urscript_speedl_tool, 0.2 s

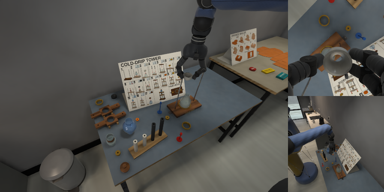R 241 412 602, -1 100 -1, -95 0 30, 41, tips 0 -31 176, 15 32 177, -15 33 178. Base. Head -10 43. Camera 773, 0 69 73, 100 0 0

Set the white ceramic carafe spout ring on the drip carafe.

speedl(in_tool([-0.171, -0.057, -0.080, 0.00, 0.00, 0.00]), a=5)
rq_move(210)
set_thumb([0.000, 0.000, 0.000])
set_index([0.000, 0.000, 0.000])
set_middle([0.000, 0.000, 0.000])
set_base([0.000, 0.000, 0.00])
set_head([0.00, 0.00])
